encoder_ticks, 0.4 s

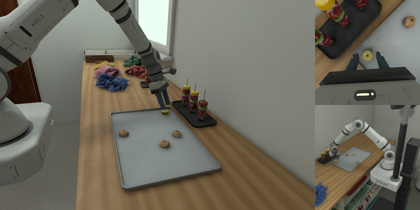R joints -22 43 98 -36 35 -87, 642 155 50, 27 -26 -93, -66 -75 1, 52. Torso joints 543. Base. Camera 334 -575 412, 31 85 -42, 94 -33 4
1796,2535,3165,1635,2445,1056,52,543,0,0,2048

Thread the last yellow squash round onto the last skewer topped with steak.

1796,2541,3164,1630,2441,1061,52,543,0,0,2048
